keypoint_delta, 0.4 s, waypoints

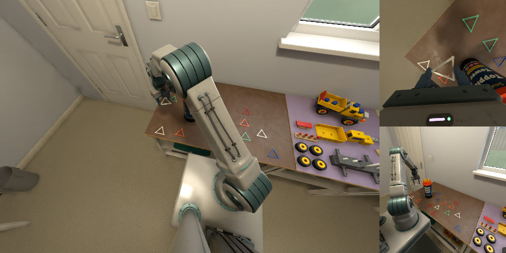R -157 605 512, 0 100 0, 78 0 62, 56. Base. Camera 1538, 0 87 48, 100 0 0

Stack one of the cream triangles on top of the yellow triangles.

R531403502521500495481499506 B500500500
